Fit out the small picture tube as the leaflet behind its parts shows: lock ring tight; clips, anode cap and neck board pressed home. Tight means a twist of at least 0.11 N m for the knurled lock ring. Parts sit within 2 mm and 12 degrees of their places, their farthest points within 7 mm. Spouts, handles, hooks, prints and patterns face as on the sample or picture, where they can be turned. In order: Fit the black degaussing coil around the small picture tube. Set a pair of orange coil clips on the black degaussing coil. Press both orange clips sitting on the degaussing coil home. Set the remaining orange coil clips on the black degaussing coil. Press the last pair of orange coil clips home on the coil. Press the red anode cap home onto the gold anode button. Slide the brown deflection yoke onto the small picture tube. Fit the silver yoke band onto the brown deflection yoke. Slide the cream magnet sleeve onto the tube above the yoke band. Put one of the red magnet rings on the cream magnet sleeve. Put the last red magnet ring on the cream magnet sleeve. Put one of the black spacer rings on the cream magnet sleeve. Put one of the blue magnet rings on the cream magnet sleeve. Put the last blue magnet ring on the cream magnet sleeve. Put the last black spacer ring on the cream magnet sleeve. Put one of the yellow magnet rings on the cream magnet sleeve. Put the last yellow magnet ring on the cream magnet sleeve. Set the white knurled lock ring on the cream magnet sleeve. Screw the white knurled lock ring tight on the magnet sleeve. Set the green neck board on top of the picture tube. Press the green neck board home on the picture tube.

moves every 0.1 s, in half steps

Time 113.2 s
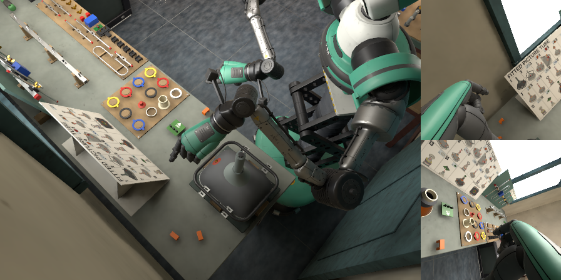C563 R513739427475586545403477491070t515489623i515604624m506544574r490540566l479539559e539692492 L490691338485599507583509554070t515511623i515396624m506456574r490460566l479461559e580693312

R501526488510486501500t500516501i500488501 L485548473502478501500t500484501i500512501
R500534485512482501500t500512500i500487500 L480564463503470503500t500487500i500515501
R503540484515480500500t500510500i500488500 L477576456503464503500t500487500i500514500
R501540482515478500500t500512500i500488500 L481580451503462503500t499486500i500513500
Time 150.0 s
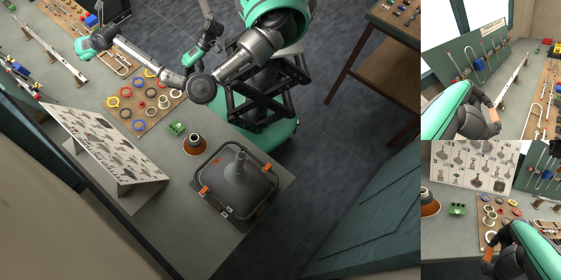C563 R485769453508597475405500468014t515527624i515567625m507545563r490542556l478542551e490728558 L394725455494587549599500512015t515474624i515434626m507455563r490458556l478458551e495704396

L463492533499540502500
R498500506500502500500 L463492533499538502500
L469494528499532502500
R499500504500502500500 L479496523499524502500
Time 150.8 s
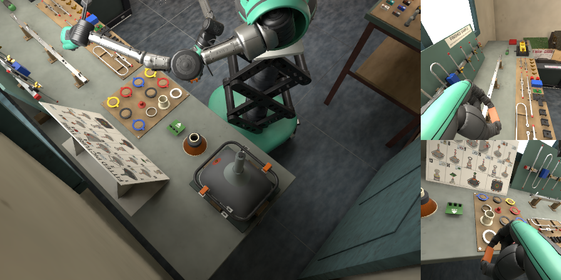C563 R485769454508597475405500470014t515527624i515567625m507545563r490542556l478542551e491728559 L386723463510587548598500479015t515474624i515434626m507455563r490458556l478458551e485697412

hold
B500501505
B499503513
B498505523
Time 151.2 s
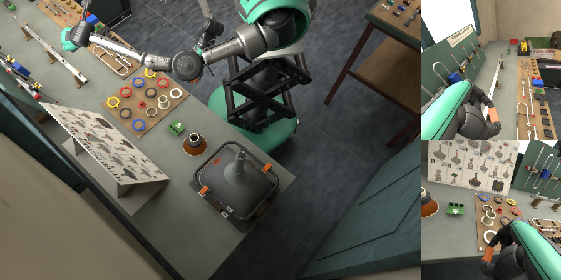C563 R485769453508596475405500468014t515527624i515567625m507545563r490542556l478542551e490728557 L386723460509587548598500481015t514474624i515434626m507455563r490457556l478458551e486697411

B498506533
R502498499 B497508542
B497510551
B496512559
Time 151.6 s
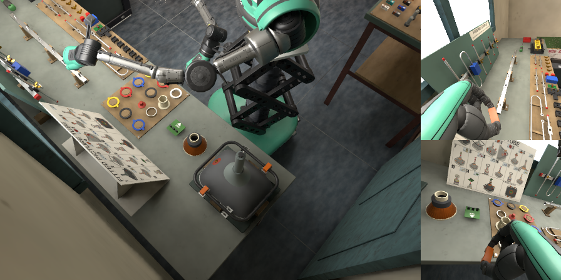C563 R492769442511596476409500458014t515527624i515567625m507545563r490542556l478542551e484728546 L392723438504587549600500492015t514474624i515434626m507455563r490457556l478458551e497697400

B496513566
B494514572
B494514577
B494515581
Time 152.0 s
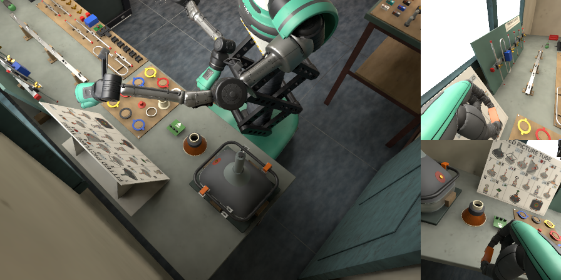C563 R505769425516597479420500440014t515527624i515567625m507545563r490542556l478542551e477728525 L409723400494587549599500513015t514474624i515434626m507455563r490457556l478458551e519697384

B494516583
B494517585
B494517586
B494516586
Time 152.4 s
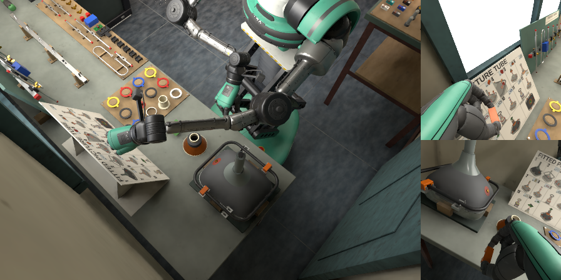C563 R526769408520597483436500423014t515527624i515567625m507545563r490542556l478542551e474728498 L438723361482587546593500536015t514474624i515434626m507455563r490457556l478458551e549697372

B493516583
B494515580
B494515576
B495513571
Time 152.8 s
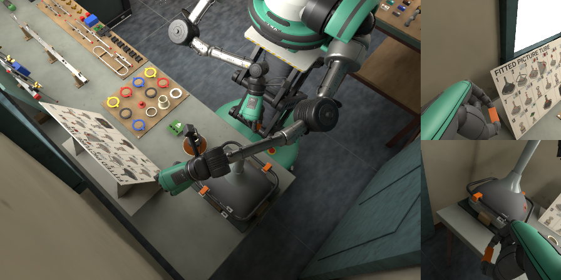C563 R549769397523597488456500410014t515527624i515567625m507545563r490542556l478542551e478728473 L475723331472587540582500557015t514474624i515434626m507455563r490457556l478458551e580697367

B495513565
B496511557
B497510549
B498508541
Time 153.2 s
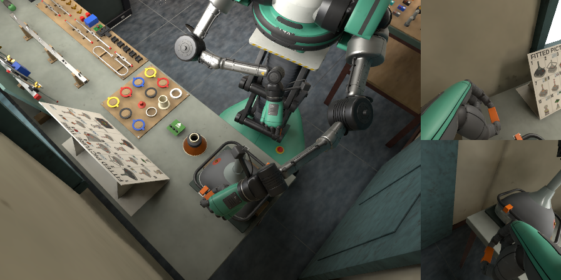C563 R568769392525597492472500404014t515527624i515567625m507545563r490542556l478542551e484728456 L505723315465587535572500570015t514474624i515434626m507455563r490457556l478458551e602697369

B498506532
B498504522
B499502512
hold
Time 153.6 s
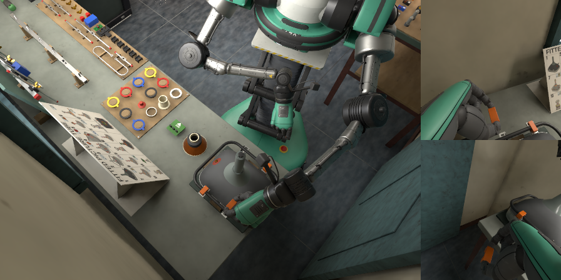C563 R575769392525597494478500402014t515527624i515567625m507545563r490542556l478542551e488728449 L518723310463587533567500574015t514474624i515434626m507455563r490457556l478458551e612697370

hold
R498500499 Lt502488497
hold
hold
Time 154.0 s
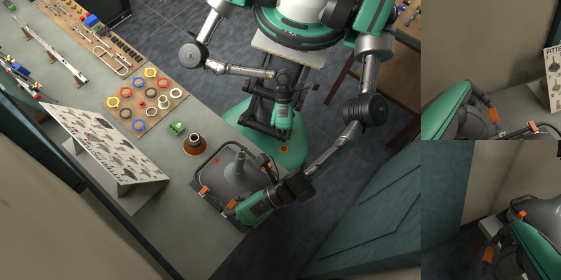C563 R575769391526596494479500402014t515527624i515567625m507545563r490542556l478542551e487728449 L518723310463587532567500575015t514474624i515434626m507455563r490457556l478458551e612697370

R489492495500504500500 L501508502
R472482490500510500500 L499522504
R452468480500516500500 L498540506
R437460473500522500500 L497552510500502500500
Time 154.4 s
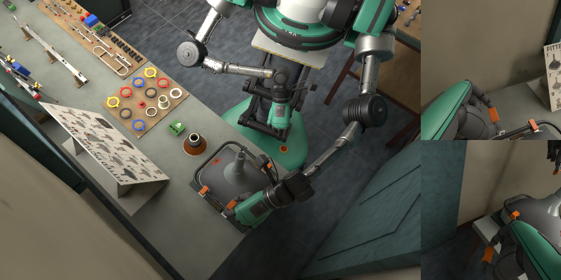C563 R570765389525596493472500404014t515527624i515567625m507545563r490542556l478542551e485727450 L518727310463587532567500575015t515474624i515434626m507455563r490457556l478458551e612699371

R418456468500528500500 L497564512
R406458466500532500500e463474512 L497576512
R398466462502536501500e465474513 L496580513
R399476460502536501500e471478514 L496578513500502500500
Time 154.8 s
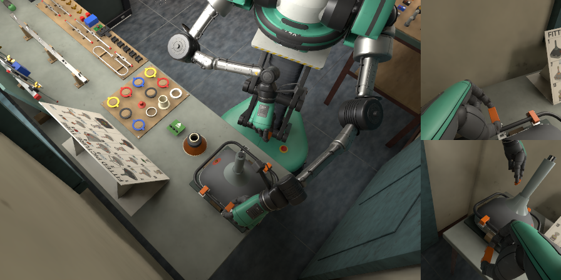C563 R554758383524596488455500411014t515527624i515567625m507545563r490542556l478542551e478722453 L518740312464587533567500574015t515474624i515434626m507455563r490457556l478458551e612706373

R410492459500534500500e480486513 L497566512
R425504464499530502500 L499556510
R446506472499522502500 L500540506
R464504481499514502500 L499524504
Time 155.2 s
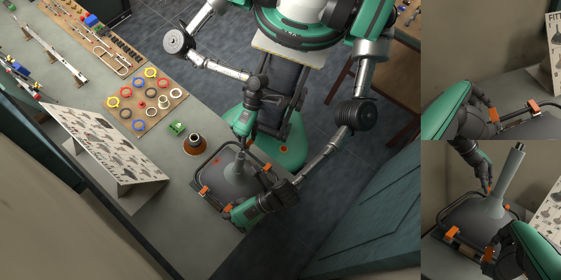C563 R535757375520597483435500424014t515527624i515567625m507545563r490542556l478542551e475720455 L517754315464587533568500573015t515474624i515434626m507455563r490457556l478458551e611711375

R484502491 L499510502
R495502496500502500500
hold
hold
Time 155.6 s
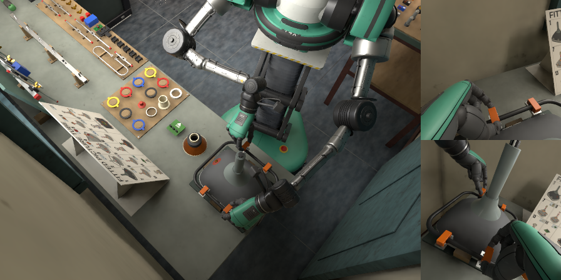C563 R533757373519597483432500426014t515527624i515567625m507545563r490542556l478542551e474720455 L517756315464587533568500573015t515474624i515434626m507455563r490457556l478458551e611711376

R502508501500502500500 L501510498
R500518500500504500500 L499518498
R500524500500504500500 L499522498
R498520499 L499518498
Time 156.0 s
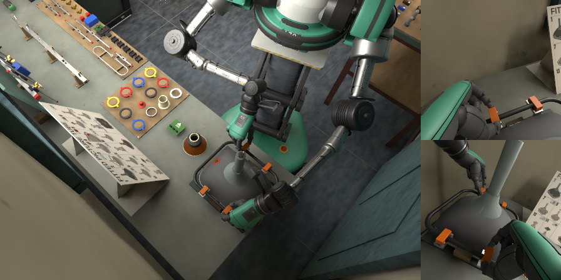C563 R533761373519597483431500428014t515527624i515567625m507545563r490542556l478542551e475722455 L517759314464587533568500573015t515474624i515434626m507455563r490457556l478458551e609711376

R499512502 L500514500
R499506502 L499506502
R500502500
L500502500
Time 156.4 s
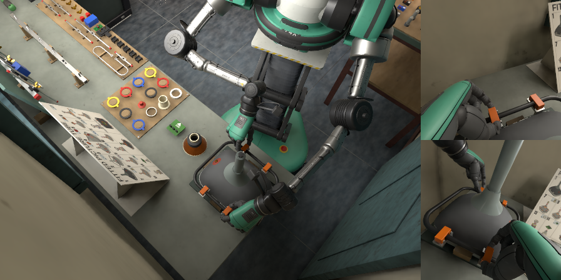C563 R532762373519597482431500428014t515527624i515567625m507545563r490542556l478542551e476722456 L517761314464587533568500573015t515474624i515434626m507455563r490457556l478458551e609712377

R502500499
R502500501 L502502501
R500502500
R499504502 L500504500
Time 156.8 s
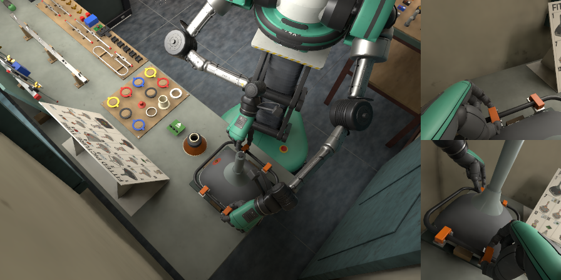C563 R533763373519597482431500428014t515527624i515567625m507545563r490542556l478542551e476722456 L517761314464587533568500573015t515474624i515434626m507455563r490457556l478458551e609712377

R500506500 L500508500
R500506500 L500510500
hold
R500502500 Lt499487497
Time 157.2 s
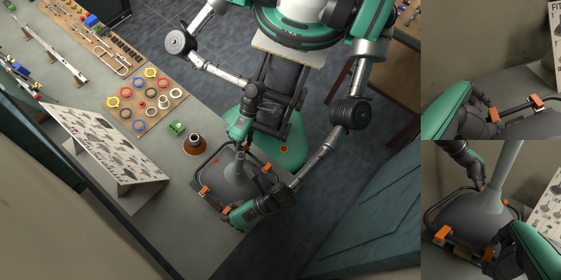C563 R532764374519597482431500428014t515527624i515567625m507545563r490542556l478542551e476723456 L516761315464587533568501573015t516474624i515434626m507455563r490457556l478458551e608712377

hold
hold
L502496499
L502484499
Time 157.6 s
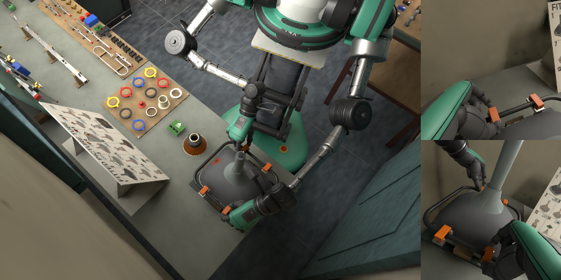C563 R532764374519597482431500428014t515527624i515567625m507545563r490542556l478542551e476723456 L517761315464587533568500573015t516474624i515434626m507455563r490457556l478458551e608712377

L502478499
L500474500
L500482500
L500492500
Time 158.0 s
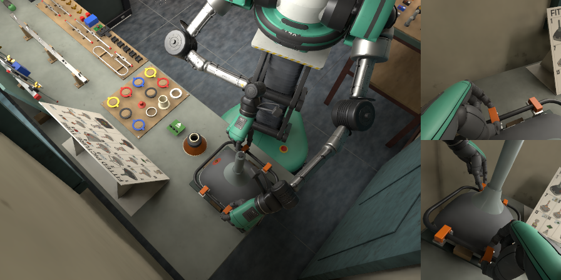C563 R532764373519597482431500428014t515527624i515567625m507545563r490542556l478542551e476723456 L517757314464587533568500573015t514474624i515434626m507455563r490457556l478458551e610711376

hold
hold
L499508502500498500500
L499514504500496500500
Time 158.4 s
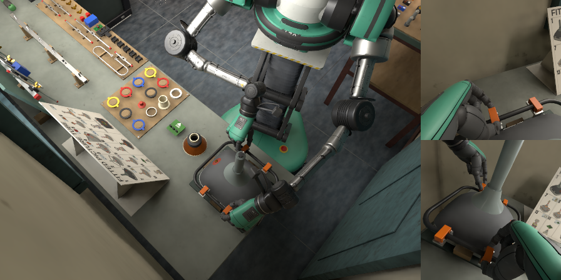C563 R532764373519597482431500428014t515527624i515567625m507545563r490542556l478542551e476723456 L517758315464587533567500574015t514474624i515434626m507455563r490457556l478458551e610711376

L499518504
L500514500
L500510500
hold
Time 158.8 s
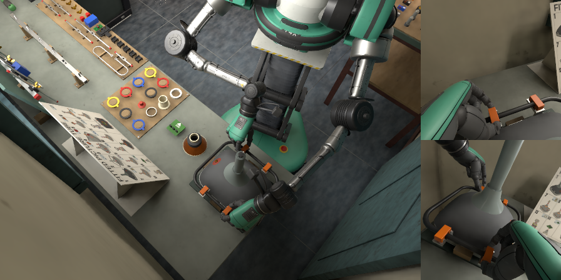C563 R532764373519597482431500428014t515527624i515567625m507545563r490542556l478542551e476723456 L517760315464587532567500575015t514474624i515434626m507455563r490457556l478458551e610713377

L500502500
hold
hold
L500500500
L499502502
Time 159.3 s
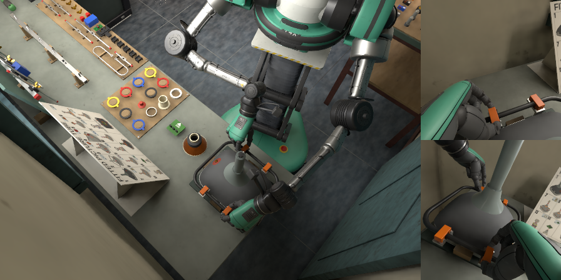C563 R532764373519597482431500428014t515527624i515567625m507545563r490542556l478542551e476723456 L517761315464587532567500575015t514474624i515434626m507455563r490457556l478458551e609713377

hold
L500504500
L500506500
L500504500
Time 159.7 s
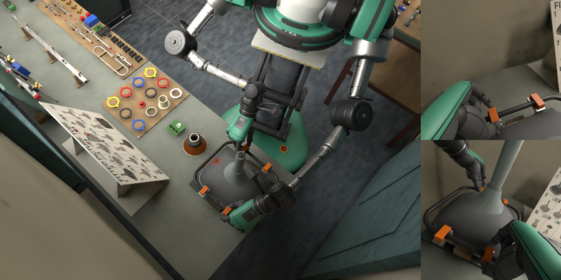C563 R532764373519597482431500428014t515527624i515567625m507545563r490542556l478542551e476723456 L517762315464587532567500575015t514474624i515434626m507455563r490457556l478458551e609713377

L500502500
hold
hold
Rt501505499i501494499 Lt500494499i501506499
Rt500501500i500499500 Lt500499500i500501500
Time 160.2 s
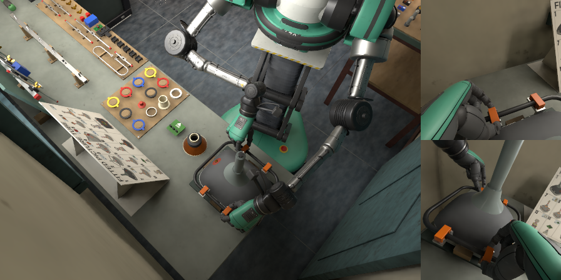C563 R532764373519597482431500428015t515527624i515567625m507545563r490542556l478542551e476723456 L517762315463587532567500575015t514474624i515434626m507455563r490457556l478458551e609713377

Rt500499500i500501500 Lt500501500i500499500
Rt500498500i500502500 Lt500502500i500498500
Rt500498500i500502500 Lt500502500i500498500
Rt500497500i500502500 Lt500503500i500497500
Ri500502500m500500501r500500501l500500501 Lt500504500i500496500m500501504r500502503l500501503
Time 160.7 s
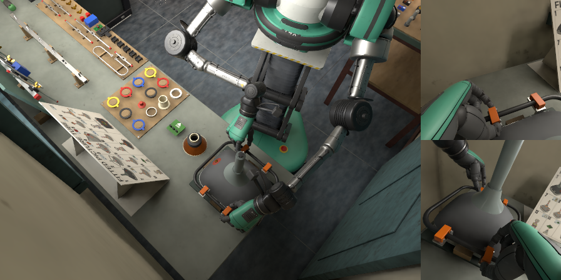C563 R532764373519597482431500428019t515524624i515570625m507545563r490542556l478542551e476723456 L517762315464587532567500575019t514477625i515431626m507455563r490457556l478458551e609713377

Rm500499505r500500503l500498504 Lt500502500m500501506r500503504
Rt500499500i500501500m500498507r500499504l500499503 Lt501501500m500500506r500502506l501502506
Rt500499500i500501500m500498508r500498507l501498505 Lm500500506l500501504
Rm500500506r500499505l500500503 Lm500501505l500500503
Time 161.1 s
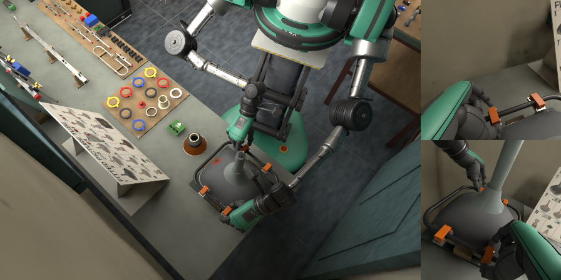C563 R532764373519597482431500428020t515522624i515572625m507543570r490541561l478540555e476723456 L517762315464587532567500575023t515479625i515427626m507456570r490460562l478460556e609713377

Rm499500504r500500504l500500503 Lr500500502l500500502
R500496500r500500502l500500502 L500496500r500500502
R500490500r500500502 L500490500m499500501r500500502
R503482503m500500501 L498482499497500497500r500500502l501500501
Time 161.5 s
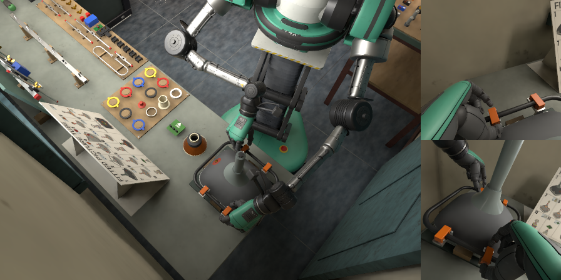C563 R532763373519597482431500428021t515522624i515572625m506543573r490540565l478540558e476722456 L517762315464587532567500575022t515479625i515427626m507457573r490460564l478460558e609713377

R507476506l501500501 L495476496492500491500r500500502
R513480514e500494494 L485480487487502486500
R520488525e501498496 L476488476484502483500m500500501l500501501
R521498527l500499501 L473496478484502483500
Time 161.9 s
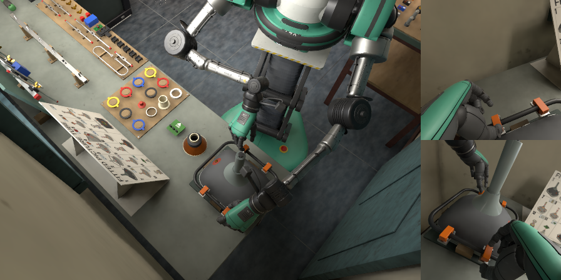C563 R534760375519597482431500428021t515522624i515572625m506543574r490540566l479540559e476722455 L515758313470591527567500574022t515479625i515427626m506457574r490460566l479460559e604708376

R515504519 L483500487484500483500i500501499
R508510509 L493506494487500488500
R505514504 L498514499493500494500
R503518503 L500520500
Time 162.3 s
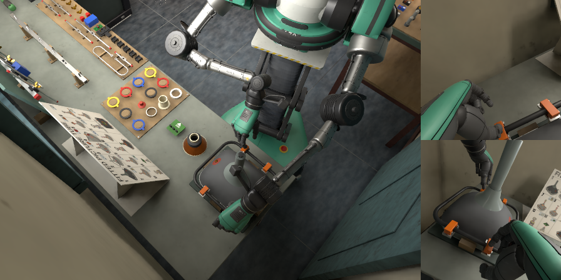C563 R537760379519597482431500428021t515522624i515572625m506543574r490540566l479539560e476723456 L512759310479596518567501574022t515479624i515428625m506457574r490460566l479461560e599705377

R503526505 L502526501t500499500
R503532503 L500532500
R503538503504498499500 L500538500
R504540501 L498540499
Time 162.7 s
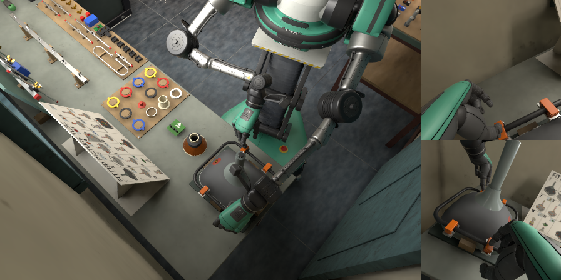C563 R537761379517596479431496428022t515522624i515575625m506543574r490540566l479539560e477724456 L512759310479596518568501574021t515478624i515428625m506457574r490460566l479461560e597704378

R504540501i500497500
Ri500496501 L499540498500500500500
Ri500495501 Lt499501501
R500532500i500494501 L499534498t499501501
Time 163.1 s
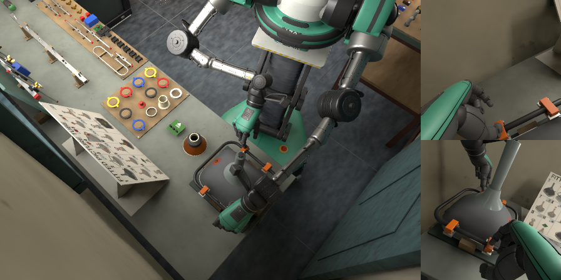C563 R538761379516596477431495428023t515522624i515576625m506543574r490540566l479539560e477724456 L512759310480596518568501574021t516478624i515428625m506457574r490460566l479461560e596704378

R499520498i500493501 L498522499
R495508494 L499510498t499502501
R495496494i500493500 L499498498
R497488495e495488494 L499488498
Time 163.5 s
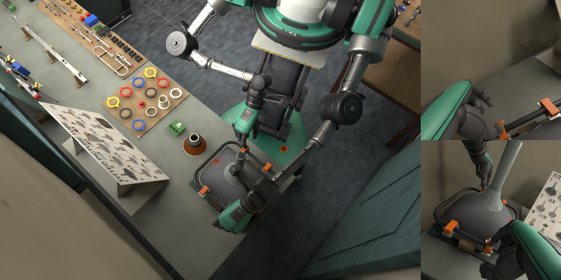C563 R537761379517597480431497428021t515522624i515572626m506543574r490540566l479539560e477724456 L512759310480596518568500574021t516479624i515428625m506457574r490460566l479461560e598705377

R497482497 L498482499
R498484499i500501499 L499480502t500499500
Ri500503499
R500498500
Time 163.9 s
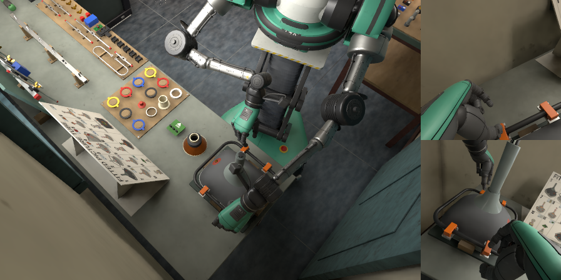C563 R537758378518597482431500427020t515522624i515570625m506543574r490540566l479539560e476722455 L512756310480596518568501574022t515479625i515428625m506457574r490460566l479461560e599704376

Ri500503500
hold
R498494501500502500500 L502496501
R493482504 L502488501
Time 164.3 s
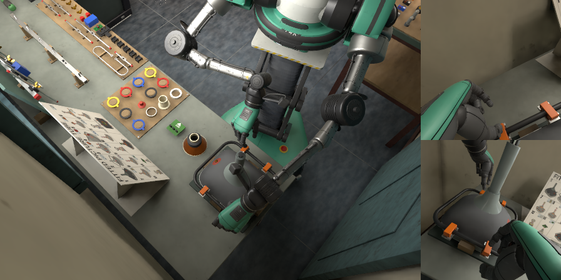C563 R536758378518597482431500428021t515522624i515572625m506543574r490540566l479539560e476722455 L512756310479596518568501574022t515479625i515428625m506457574r490460566l479461560e600704376

R475474514502506501500 L506480502e515492490
R452474523504510501500 L511472505500502500500
R430484534504514501500 L522470511502504501500
R413498541505516504500e454476559 L533468516503506503500
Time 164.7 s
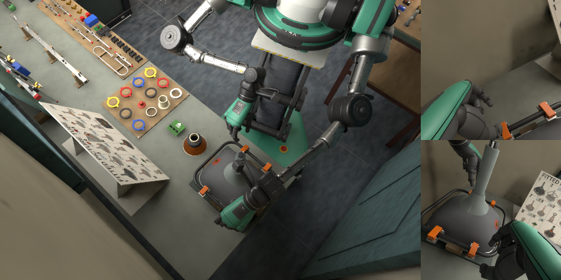C563 R527753383517597483426501432021t515522624i515572625m506543574r490540566l479539560e471719460 L514751311480596518569501573022t515479625i515428625m506457574r490460566l479461560e605704374

R404510545507518504500e453470568 L546468520505506504500
R400514544507520504500e456468573 L556466522505508504500
R400518542506520502500e462466574 L560466524506510502500
R400522542506520502500e468464574 L562468524507512504500
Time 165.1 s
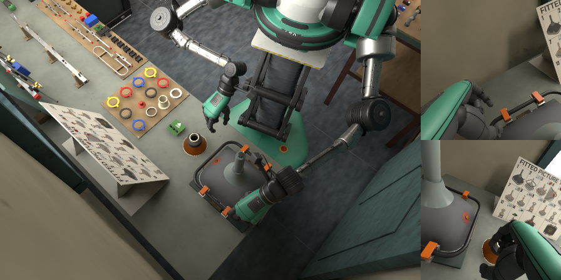C563 R507755392513598485418502443021t515522624i515572625m506543574r490540566l479539560e462713475 L525744315479595522572500569022t515479625i515428625m506457574r490460566l479461560e620706372

R402522543508518502500e473460571 L560470524507512504500
R402522543507518504500e478458569 L562468524507510504500
R402524544507520504500e482456563 L562470524506510502500
R402524544505520504500 L562470524505510504500
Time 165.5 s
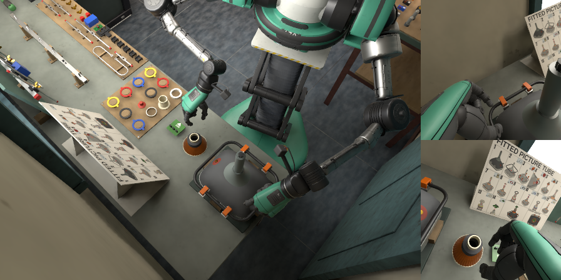C563 R487760401509599488411503454021t515522624i515572625m506543574r490540566l479539560e457704489 L537738320478594527577500564022t515479625i515428625m506457574r490460566l479461560e633707372

R401524546505520504500 L562470524507512504500
R403524547507520504500 L562470524507512504500
R405524549508520502500 L562468524507512504500
R405524549508520502500 L562470524507510504500
